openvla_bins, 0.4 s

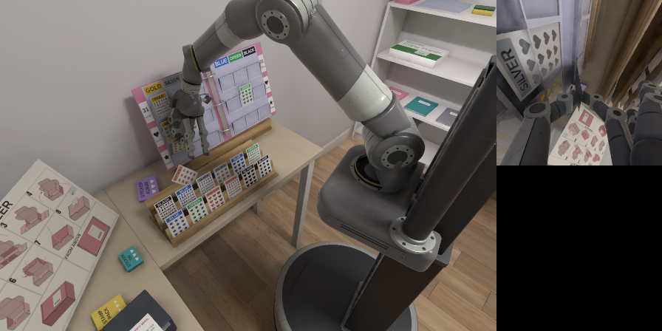R -240 -99 1007, -31 81 50, 70 55 -45, 0, tips 0 -11 175, 30 109 169, 0 8 178, -30 105 171. Base. Camera 1558, -3 -73 -68

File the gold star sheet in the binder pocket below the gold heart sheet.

126 131 133 165 102 153 1 128 128 128 128 128 128 128 128 128 128 128 128 128 128 128
